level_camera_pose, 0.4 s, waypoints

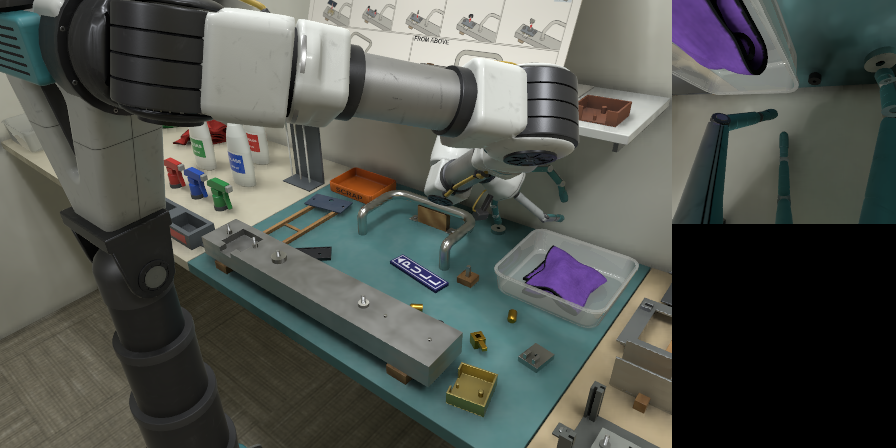R 411 582 947, 77 61 19, -7 -21 97, 108, tips 0 -18 199, 116 67 180, -25 14 200. Base. Camera 672, -4 52 85, 100 8 0
R603646487577561519493479597108t500500500i500500500m500500500 B500500500

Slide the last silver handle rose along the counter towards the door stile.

R602647486577562518493480598108m499500500
